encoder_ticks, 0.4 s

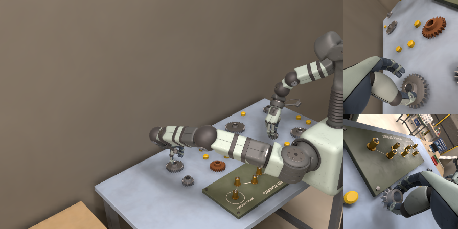R joints 122 43 42 103 30 -43 -124, 441 -165 76, 0 0 -100, -26 97 0, 25, tips 13 20 104, 20 57 106, 5 57 105, -8 35 48. L joints 106 31 29 50 -1 -60 -93, 618 273 60, -1 0 -100, -28 96 0, 45, tips 13 -10 104, 20 -68 105, 6 -68 106, -8 -33 56. Torso joints 729. Base. Camera -586 1197 1209, 68 -52 -52, -63 -77 -6
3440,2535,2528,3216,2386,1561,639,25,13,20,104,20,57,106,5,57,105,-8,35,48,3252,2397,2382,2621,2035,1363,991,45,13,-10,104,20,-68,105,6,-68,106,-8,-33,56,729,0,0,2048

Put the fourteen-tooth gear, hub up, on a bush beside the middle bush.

3447,2513,2614,3410,2357,1717,817,10,14,38,99,19,48,103,5,49,102,-8,36,47,3196,2373,2409,2526,2028,1337,1004,45,13,-10,104,20,-68,105,6,-68,105,-8,-33,56,728,0,0,2048
